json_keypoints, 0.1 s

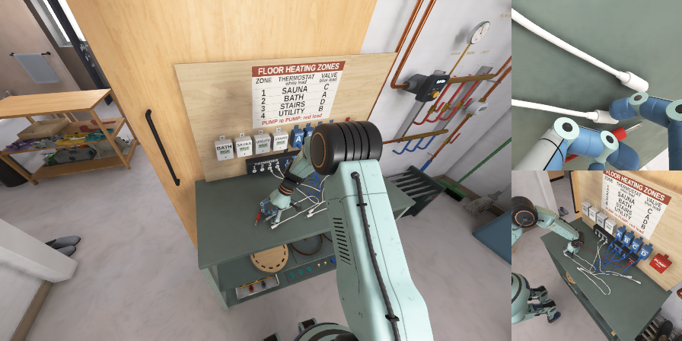R 458 -3 4, -14 42 -90, -26 86 44, 32, tips 0 28 102, 19 11 132, -19 11 133. Base. Camera 53 186 685, 72 -21 -66, -29 -96 0
{"arm": {"points": [474.8, -53.8, 111.6, 465.1, -25.4, -7.4, 451.7, 19.2, 15.7], "thumb": [0.0, 28.0, 102.3], "index": [19.1, 11.0, 132.5], "middle": [-19.0, 10.9, 132.7]}, "base": [0.0, 0.0, 0.000]}

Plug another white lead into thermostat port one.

{"arm": {"points": [474.5, -53.8, 107.6, 464.9, -25.4, -11.5, 451.5, 19.1, 11.5], "thumb": [0.0, 27.9, 101.6], "index": [19.2, 10.5, 132.8], "middle": [-19.1, 11.5, 132.7]}, "base": [0.0, -0.2, 0.000]}
